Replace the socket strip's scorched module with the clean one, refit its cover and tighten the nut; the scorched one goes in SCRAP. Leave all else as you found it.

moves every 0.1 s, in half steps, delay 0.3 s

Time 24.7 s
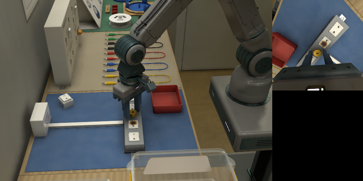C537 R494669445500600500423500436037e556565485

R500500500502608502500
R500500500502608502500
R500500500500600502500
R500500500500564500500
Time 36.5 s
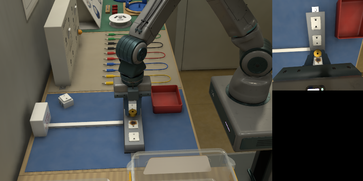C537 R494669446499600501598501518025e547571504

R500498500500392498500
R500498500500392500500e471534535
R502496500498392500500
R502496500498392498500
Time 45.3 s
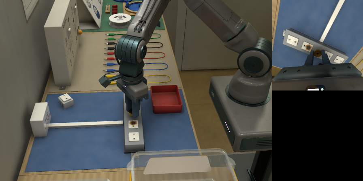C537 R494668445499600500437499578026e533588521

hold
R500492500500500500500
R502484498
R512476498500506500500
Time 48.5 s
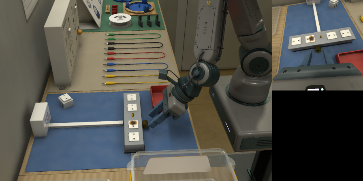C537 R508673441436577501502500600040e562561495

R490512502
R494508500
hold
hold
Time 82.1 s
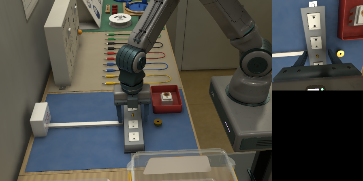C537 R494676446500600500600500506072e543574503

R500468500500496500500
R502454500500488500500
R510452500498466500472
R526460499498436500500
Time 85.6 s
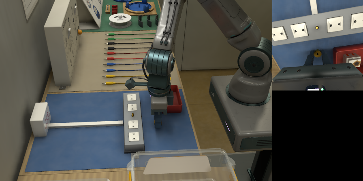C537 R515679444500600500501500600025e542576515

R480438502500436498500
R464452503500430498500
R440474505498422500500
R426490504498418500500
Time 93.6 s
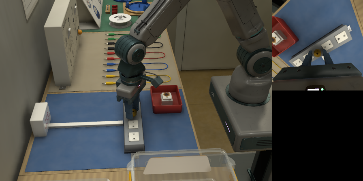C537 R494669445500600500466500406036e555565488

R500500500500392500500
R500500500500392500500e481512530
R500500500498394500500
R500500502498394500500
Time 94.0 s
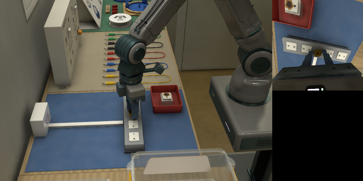C537 R494669445500600500544500410036e553566494

R502500500500392500500
R500500498500392500500
R500500500498392500500e475522535
R500500500498392500500
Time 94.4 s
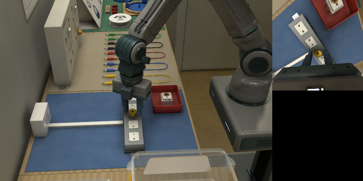C537 R494669445500600500595500468036e549569500

R500500500500392500500
R500500500500394500500
R500500500498394500500
R500500500498392500500e471534537
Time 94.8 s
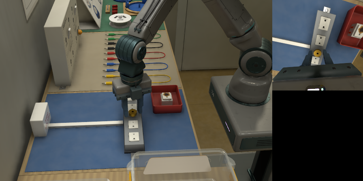C537 R494669445500600500589500545036e545573507

R500502500500392500500
R500502500500392500500
R500500500498392500500
R500500500498392500500
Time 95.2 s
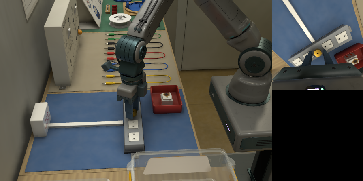C537 R494669445500600500531500595036e539578514

R500502500500394500500e471544527
R502502500500394500500
R500500500500400500500
R500500500500436500500
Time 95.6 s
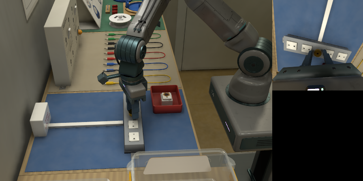C537 R494669445500600500454500589036e534586520

R500500500500476500500
R500500500
hold
R500500500500500498463
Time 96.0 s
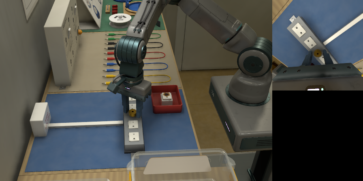C537 R494669445500600500413500549036e529593524

hold
hold
hold
R502500500500508500500
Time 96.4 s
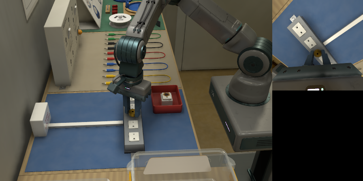C537 R494669445500600500413500549026e529594524

R502500500500544500500
R502500500500584500500e516472486
R502500500500604500500
R502500500502608500500
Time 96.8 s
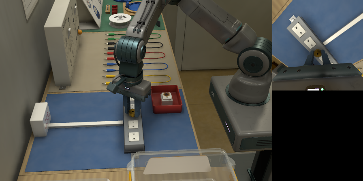C537 R494669445500600500416500554026e529593524

R502500500502610500500
R502500500502610500500
R502500500502608500500e525466469
R502500500502608500500
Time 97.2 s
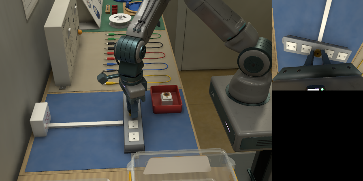C537 R494669445500600499484501599026e535584519

R502500498502608498500
R502500498502608498500
R502500498502608498500
R502500498502608498500e519478466
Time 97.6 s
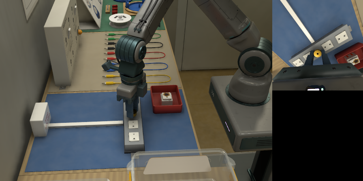C537 R494669446500600499560501580026e541577512

R502500498502608498500
R500500498502608498500
R500500498502608498500
R500500498502606498500
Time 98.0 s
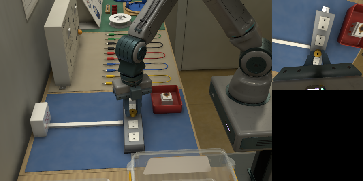C537 R494669446499600499599501514026e546571505

R500500498502606498500
R500500498502608500500e513492474
R500500498502608500500
R500500498500608500500
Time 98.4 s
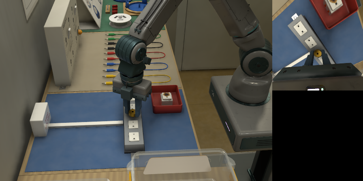C537 R494669446500600500585500448026e549569499

R500502498502608500500
R500502498502608500500
R500502498502608500500
R500502500502608500500
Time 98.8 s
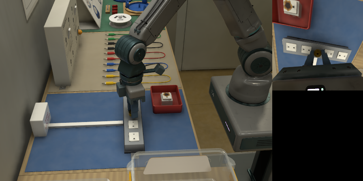C537 R494669445500600500522500403026e552567494

R500502500504608500500
R500502500504608500500e506498480
R500502500504606500500
R500502500502606500500
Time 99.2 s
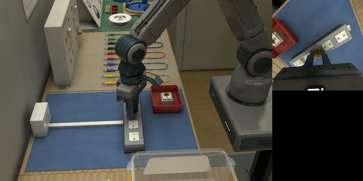C537 R494669445500600499446499416026e555565488

R500502500502608500500
R500502500502608500500
R500502500502608500500
R500502500502608500500
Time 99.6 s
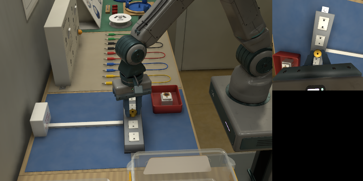C537 R494669445500600499402500478026e558564484

R500502500502608500500
R500500500502600500500e504500484
R500500500502564500500
R500500500502524500500
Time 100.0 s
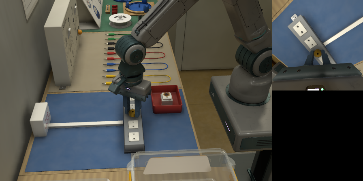C537 R494669445500600499416500554026e560564479

hold
hold
R500500500502500500511
hold
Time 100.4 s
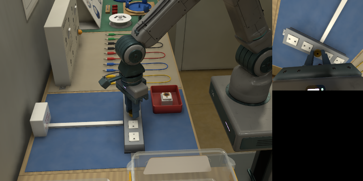C537 R494669445500600499443501582026e560564477

hold
hold
R500500500500492500500
R500500500500456500500
R500500502498416500500
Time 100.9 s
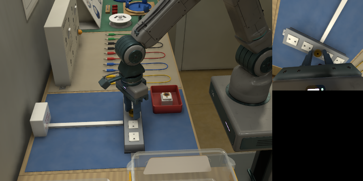C537 R494669445500600500443500582037e560564477

R500500502498396500500
R500500502498392500500
R500500500500392500500
R500500500500392498500
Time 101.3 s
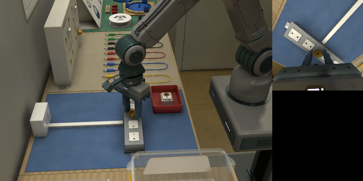C537 R494669445500600500420500560037e560564478

R500500500498392498500
R500500500498392498500e487504528
R500500500498392500500
R500500500498392500500
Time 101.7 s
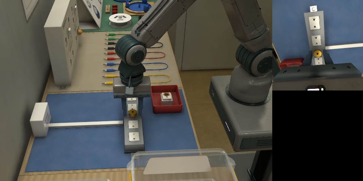C537 R494669445500600500401500486037e558564482

R500500500498392500500
R500500500500392498500
R500500502500392498500
R500500500498392500500e485508530
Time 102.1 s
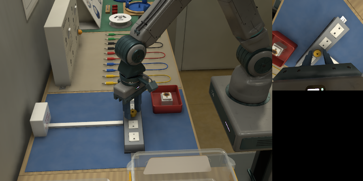C537 R494669445500600500441500419037e556565487

R500500500498392500500
R500500502498394500500
R500500500500394500500
R500500500500392500500
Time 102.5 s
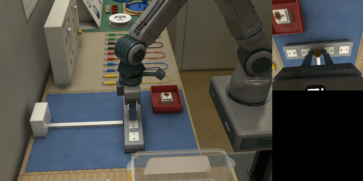C537 R494669445500600500516500401037e553566492

R500498500498392498500e479514534
R500500500498392498500
R500500502498392500500
R500500500500392500500
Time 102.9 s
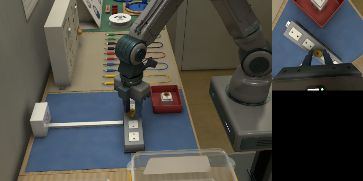C537 R494669445500600500587500451037e549569500

R500500500500392500500e477522535
R500500500498392500500
R500500500498392500500
R500500500498392500500
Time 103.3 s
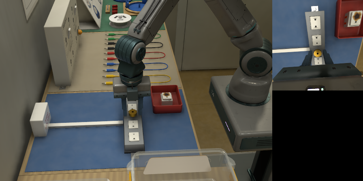C537 R494669445500600500596500527037e544573506

R500500500498392500500
R500500502500392500500e473536535
R500500500500394500500
R500502500498394500500
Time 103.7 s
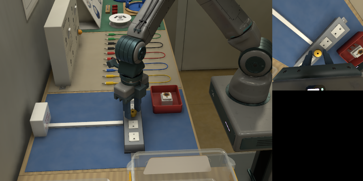C537 R494669445500600500556500583037e540577512

R500500500498392500500
R500500500498392500500
R500500500500392500500e471544525
R500500500500400500500
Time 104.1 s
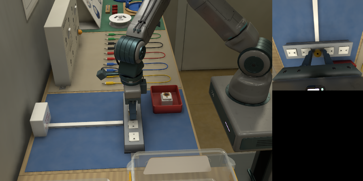C537 R494669446500600500471500596037e534586520

R500500500500436500500
hold
R502500500500496500500
hold
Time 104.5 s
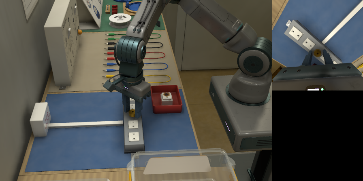C537 R494669446500600500414500551037e529594524

R500500500
R500500500500502500463
hold
hold
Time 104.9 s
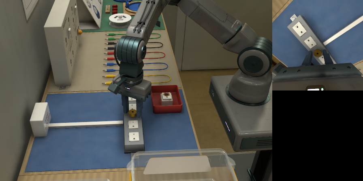C537 R494669446500600500412500547037e529594525

hold
R500500500500506500500
R500500500500544500500
R500500500500584500500
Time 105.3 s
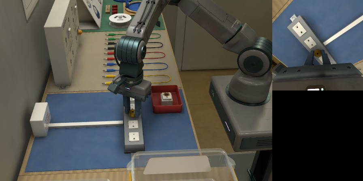C537 R494669445500600500412500548026e529594525

R500500500500604500500
R500500500500608500500e523464477
R500500500502608500500
R500500500502608500500
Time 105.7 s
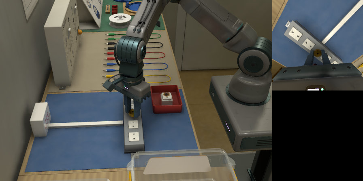C537 R494669445500600500431500572026e531590523

R500500500502608500500
R500500500502608500500
R500500500502606498500e523472469
R500500500502606498500
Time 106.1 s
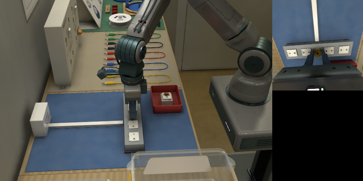C537 R494669445500600499503501600026e536582517

R500500500502608498500
R500500500504608500500
R500500500504608498500
R500500500502608498500e515484468
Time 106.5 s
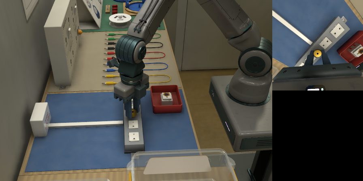C537 R494669445500600499579501561026e543574509

R500500500502608498500
R500500500502608498500
R500500500502608500500
R500500500502608500500
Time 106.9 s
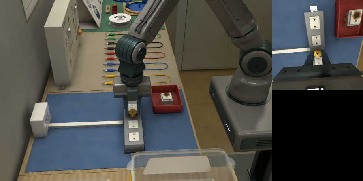C537 R494669445500600500600500496026e547570503

R500500500502608500500
R500500500502608500500e513494476
R500500500502606500500
R500500500502606500500
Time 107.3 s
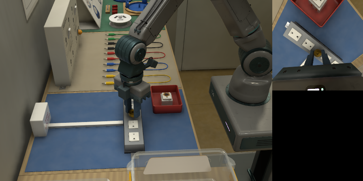C537 R494669445500600500559500419026e552567495

R500500500504608500500
R500500500504608500500
R500500500504608500500
R500500500504608500500
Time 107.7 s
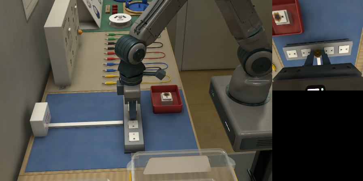C537 R494669445500600499485499401026e555565490

R500500500504608500500e506498482
R500500500502608500500
R500500500502608500500
R500500500502608500500
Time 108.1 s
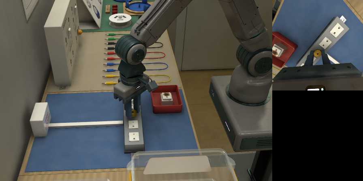C537 R494669445500600499425499434026e557565486

R500500500502608500500
R500500500502608500500
R500500500502608500500
R500500500502600500500
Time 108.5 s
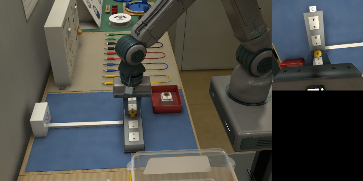C537 R494669445500600500400500507026e559564482

R500500500502564500500
hold
hold
hold
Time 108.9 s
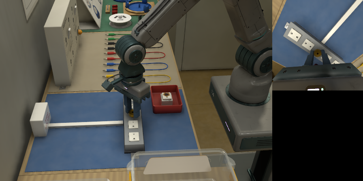C537 R494669445500600499434501575026e560564477

R500500500502500502511
hold
hold
hold
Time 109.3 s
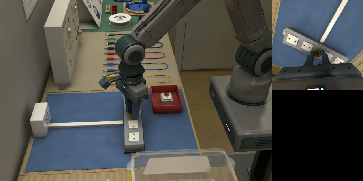C537 R494669445501600499442501581026e561564477

R500500500500476498500
R500500500498432498500
R500500502498400500500e489500526
R500500502498390500500
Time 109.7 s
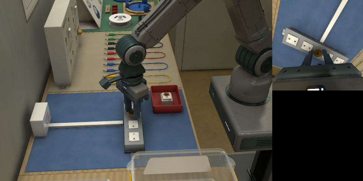C537 R494669445500600500441500580037e561564476

R500500500500388500500
R500500500500388498500
R502500500498388498500
R500500502498390498500
